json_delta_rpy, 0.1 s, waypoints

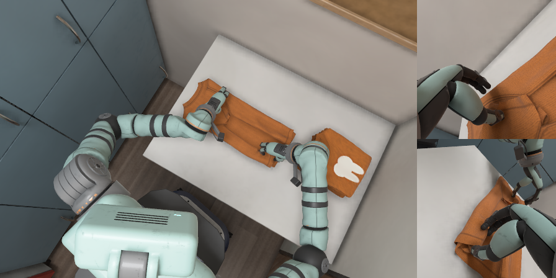R 482 -60 31, -3 -1 -100, -14 99 0, 30, tips 13 18 104, 18 61 105, 3 60 106. L 514 182 42, 31 6 -95, -92 -23 -31, 43, tips 12 -11 104, 18 -68 105, 4 -67 105. Base. Camera 189 -42 1146, 18 15 -97, 66 -75 0

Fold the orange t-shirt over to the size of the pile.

{"right": {"position": {"x": 0.3, "y": -0.4, "z": 0.4}, "grip": 0.28, "thumb": {"thumb_x": 1.0, "thumb_y": 7.0, "thumb_z": -1.0}, "index": {"index_x": -1.0, "index_y": -4.0, "index_z": 0.0}, "middle": {"middle_x": 0.0, "middle_y": -3.0, "middle_z": -1.0}}, "left": {"position": {"x": 9.5, "y": 3.7, "z": 3.3}, "rotation": {"roll": 0.2, "pitch": -0.3, "yaw": 0.0}, "grip": 0.41, "thumb": {"thumb_x": 0.0, "thumb_y": -5.7, "thumb_z": 0.0}, "index": {"index_x": 0.0, "index_y": 4.8, "index_z": 0.0}, "middle": {"middle_x": 0.0, "middle_y": 4.5, "middle_z": 0.0}}, "base": {"forward": 0.0, "left": -0.2, "turn_left": 0.0}}
